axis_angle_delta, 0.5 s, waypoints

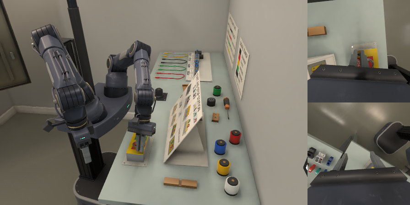R 303 -529 201, 0 0 -100, -73 68 0, 67. L 421 -332 77, -1 -36 -93, -100 4 0, 8. Base. Camera 757 -1015 769, -31 80 -52, 94 33 -4

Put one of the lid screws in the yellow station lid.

right position: 0.0 0.0 0.0
left position: 0.0 0.0 -0.5; gripper: 0.0
base: 0.0 0.0 0.0
